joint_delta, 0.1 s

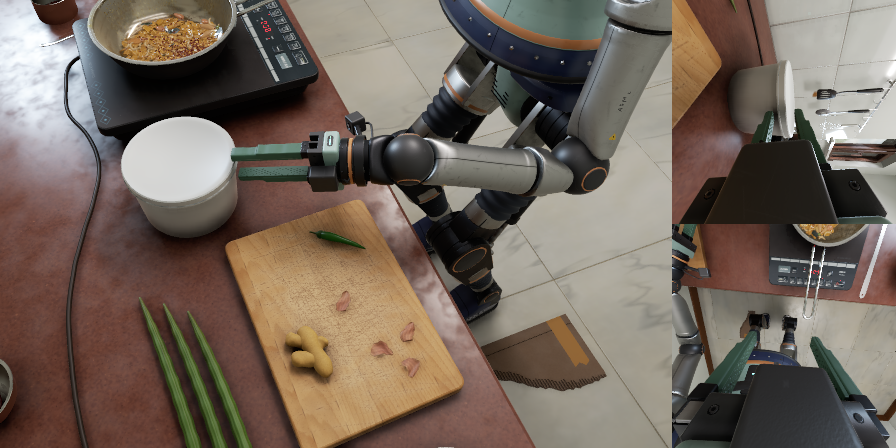R joints 135 25 -96 98 -48 97 -106, 340 -69 347, 0 0 -100, 0 -100 0, 80. L joints 11 17 -7 101 48 -32 62, 597 174 103, 89 -43 -15, 13 -7 99, 30. Torso joints 349. Camera 687 719 740, -22 -52 -82, -93 36 2

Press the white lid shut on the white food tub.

L496502502507499497502500
